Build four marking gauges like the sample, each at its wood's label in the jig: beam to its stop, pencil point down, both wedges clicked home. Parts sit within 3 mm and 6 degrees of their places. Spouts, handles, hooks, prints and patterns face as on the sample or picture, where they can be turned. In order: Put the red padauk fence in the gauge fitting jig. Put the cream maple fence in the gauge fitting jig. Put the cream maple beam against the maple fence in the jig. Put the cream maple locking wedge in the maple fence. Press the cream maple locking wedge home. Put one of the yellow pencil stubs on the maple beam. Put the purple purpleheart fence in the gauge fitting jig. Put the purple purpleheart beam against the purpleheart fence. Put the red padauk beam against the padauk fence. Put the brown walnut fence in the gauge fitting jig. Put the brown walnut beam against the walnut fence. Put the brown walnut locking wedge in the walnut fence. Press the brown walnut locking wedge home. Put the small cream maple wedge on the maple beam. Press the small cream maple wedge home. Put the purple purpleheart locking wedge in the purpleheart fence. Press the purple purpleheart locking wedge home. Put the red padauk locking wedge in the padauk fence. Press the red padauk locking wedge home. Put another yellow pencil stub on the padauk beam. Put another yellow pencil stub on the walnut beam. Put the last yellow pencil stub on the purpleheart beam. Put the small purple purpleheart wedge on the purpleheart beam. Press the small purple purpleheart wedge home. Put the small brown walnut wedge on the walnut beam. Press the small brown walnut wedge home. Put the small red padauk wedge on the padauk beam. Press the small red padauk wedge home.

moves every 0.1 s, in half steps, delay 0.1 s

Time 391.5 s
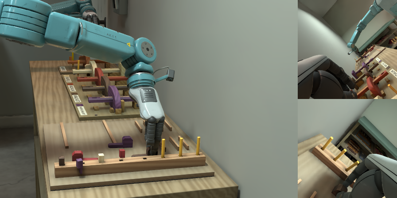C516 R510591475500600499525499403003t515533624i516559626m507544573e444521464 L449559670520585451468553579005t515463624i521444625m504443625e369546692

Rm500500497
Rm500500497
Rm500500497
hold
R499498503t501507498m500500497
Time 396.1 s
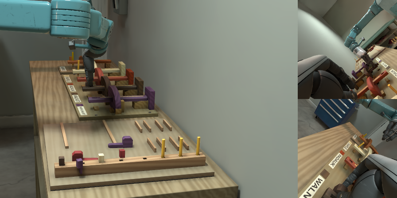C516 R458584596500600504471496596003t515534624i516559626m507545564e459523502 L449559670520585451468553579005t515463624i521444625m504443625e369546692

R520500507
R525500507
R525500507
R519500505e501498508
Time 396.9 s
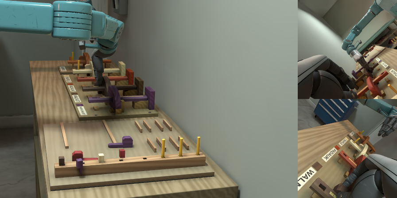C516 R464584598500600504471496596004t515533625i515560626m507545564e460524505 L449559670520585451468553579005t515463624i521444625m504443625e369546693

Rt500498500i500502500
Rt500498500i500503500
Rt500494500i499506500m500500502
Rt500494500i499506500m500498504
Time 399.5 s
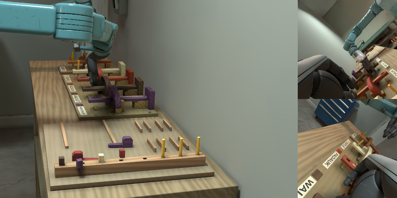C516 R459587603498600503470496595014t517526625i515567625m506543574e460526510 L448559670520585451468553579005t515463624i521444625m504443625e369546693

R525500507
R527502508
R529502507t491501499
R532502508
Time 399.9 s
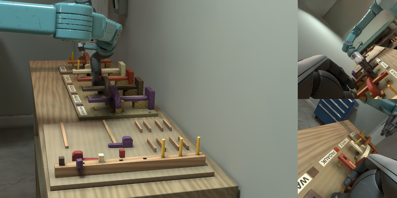C516 R462587604498600503470497595015t527526624i515567625m506543574e459527512 L448559670521585451468553579005t515463624i521444625m504443625e369546692

R532500508t484501499
R529500507t481501500
Rt477502500
Rt475502499
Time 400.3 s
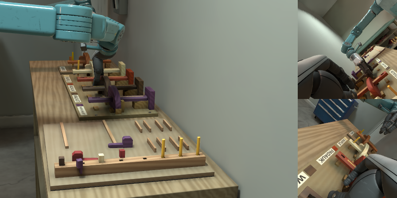C516 R463587605497600503471497596016t531524624i515567625m506543574e459527513 L448559670521585451468553579005t515463624i521444625m504443625e369546692

R528502504t472504499
Rt470504498
Rt468505497
Rt467505497
Rt467506497
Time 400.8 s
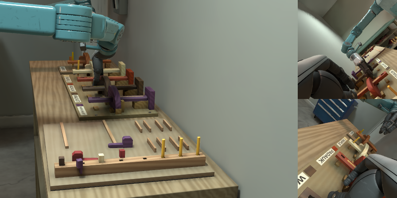C516 R463587605497600503471497596016t530524624i515567625m506543574e459527513 L448559670521585451468553579005t515463624i521444625m504443625e369546692

hold
Rt466506496
hold
R528502504t466507495
R520502500t465507495
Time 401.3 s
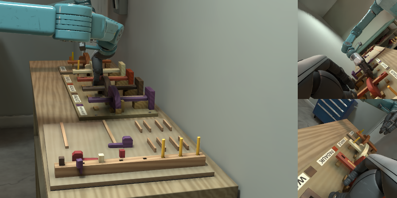C516 R462587605497600503472497596016t528524624i515567625m506543574e459527513 L448559670521585451468553579005t515463624i521444625m504443625e369546692

R508502499t469506496
R493502494t469506495
R479500491e500488485
R472498490t474505495
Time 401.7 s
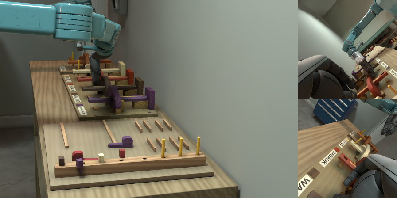C516 R459587603498600503472497596013t514527624i515567625m506543574e460525510 L448559670521585451468553579005t515463624i521444625m504443625e369546692

R473490492t482504496
R478482494t487503497
R488482496t497501499
R495490498t503499501
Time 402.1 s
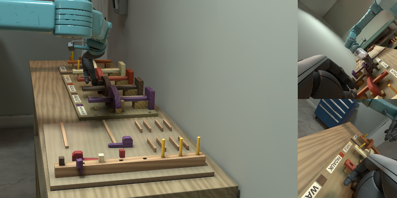C516 R454585602499600503471496595009t494531620i515567625m506543574e460523508 L449559670520585451468553579005t515463624i521444625m504443625e369546692

Rt512497503
Rt515497503
Rt515497503
R499498498
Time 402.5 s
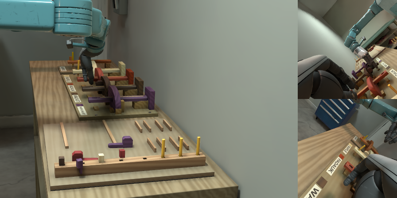C516 R453584601499600503470496595013t508528623i515567625m506543574e460522508 L449559670520585451468553579005t515463624i521444625m504443625e369546692

R502488488t505499501
R506476472
R513476443500502500500
R517486417e489490418
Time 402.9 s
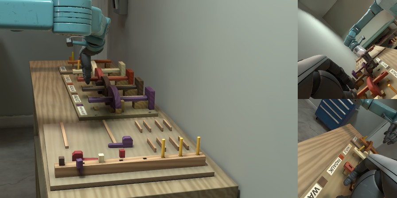C516 R454581597499600504470496595014t515526624i515567625m506543574e459521501 L449559670520585451468553578005t515463624i521444625m504443625e369546692

R522494398e481496404
R523498389e473502399
R524500386e465508400
R523502384498502501500t500501500e458508405
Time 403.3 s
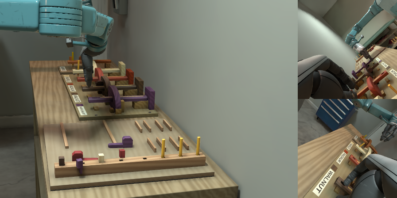C516 R459580576499600504471496596014t515526625i515567625m506543574e454521480 L449559670521585451468553578005t515463624i521444625m504443625e369546692

R525502383i500499500e453508407
R524500386e450508417
R524500386e447506425
R524498386e443504431
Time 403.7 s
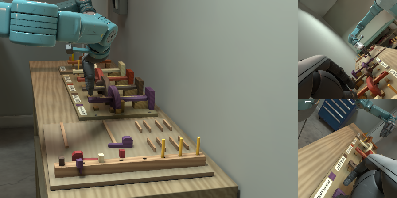C516 R464580552499600504472496596013t515527625i515567625m506543574e443523462 L449559670520585451468553578005t515463624i521444625m504443625e369546693

R524500386500502500500e442504438
R526500385
R526502385
R526500385
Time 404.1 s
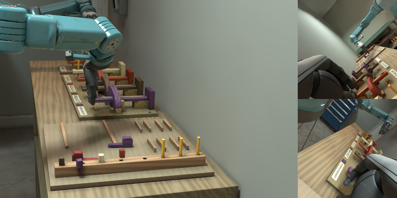C516 R469580528499600504473496596013t515527625i515567625m506543574e431524450 L448559670520585451468553579005t515463624i521444625m504443625e369546692

R524500386
R524500386498502501500
R524502386
R526500385
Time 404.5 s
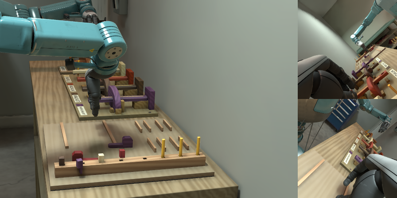C516 R474580504499600504473496596013t515527625i515567625m506543574e423524445 L448559670520585451468553578005t515463624i521444625m504443625e369546692

R526500385
R524500386497502499500
R524500386
R524500386
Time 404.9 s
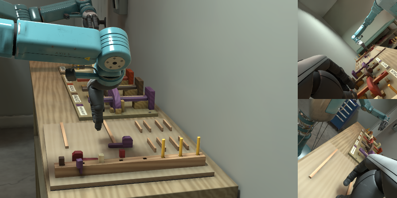C516 R479580480499600504474496597013t515527625i515567625m506543574e421524444 L449559670520585451468553579005t515463624i521444625m504443625e369546692

R523502395
R522502406498502501500e531496517
R516502430
R512498456
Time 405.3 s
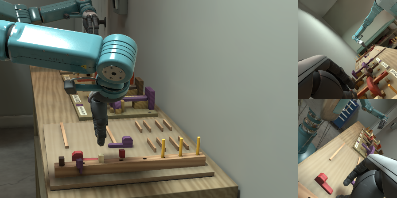C516 R483580459499600504475496597013t515527625i515567625m506543574e426524447 L449559670520585451468553579005t515463624i521444625m504443625e369546692

R505500481
hold
hold
hold
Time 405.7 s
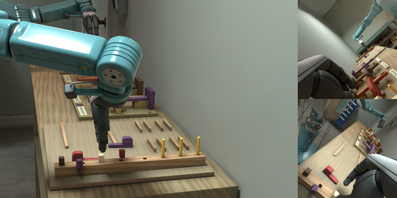C516 R484580455499600504475496597013t515527625i515567625m506543574e427524448 L448559670520585451468553579005t515463624i521444625m504443625e369546692

hold
R502506499500496500500
R502514499500492500500
R503526501
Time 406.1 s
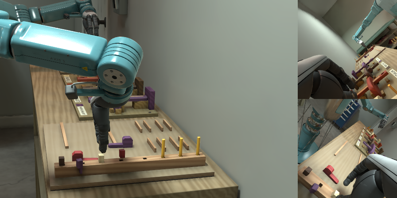C516 R484581455499600503473496596013t515527625i515567625m506543574e429525449 L448559670520585451468553579005t515463624i521444625m504443625e369546692

R500532500
R500528500
R500518500
R500510500
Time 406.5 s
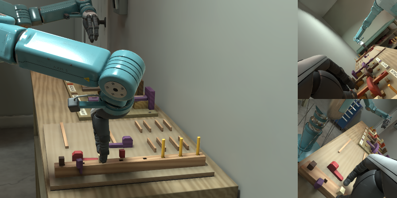C516 R484587455499600503472497596013t515527625i515567625m506543574e430526450 L449559670520585451468553579005t515463624i521444625m504443625e369546692

hold
hold
Rt500503500i500498500
Rt500505500i500495500
Rt500505500
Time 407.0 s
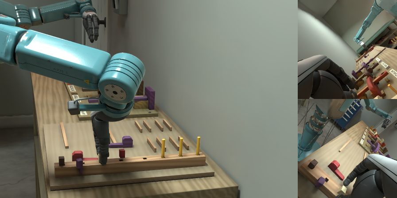C516 R484587455499600503472497596010t515530625i515565625m506543574e430526450 L449559670520585451468553579005t515463624i521444625m504443625e369546692

Rt500505500i500495500
Rt500505500i501495500
Rt500505500i501495500
Rt500505500i501495500
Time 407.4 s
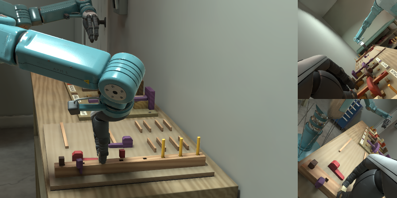C516 R484587455499600503472497596002t515535625i516560626m506544574e430526450 L449559670520585451468553579005t515463624i521444625m504443625e369546692

Rt500502499i500498499
Rt501506498i501494498m500500498
Rm500500497
Rt501508498i501493498m500500497
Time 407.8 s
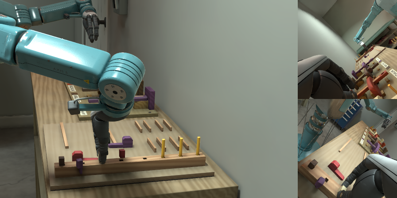C516 R484587455499600503472497596000t515536625i516559625m506544573e430526450 L449559670520585451468553579005t515463624i521444625m504443625e369546692

Rm500500497
Rm500500497
Rm500500497
hold
Rm500500497
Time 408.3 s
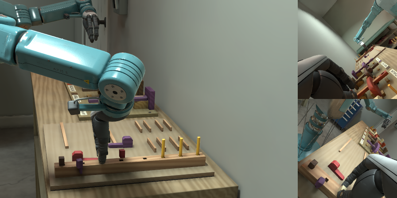C516 R484587455499600503472497596000t515536625i516559626m506544568e430526450 L449559670520585451468553579005t515463624i521444625m504443625e369546692

R500492500 L494500507500498500500
R500476500m500500497 L486502519501492502500
R499456507 L469504541505484502500
R495440519 L449506565509474505500
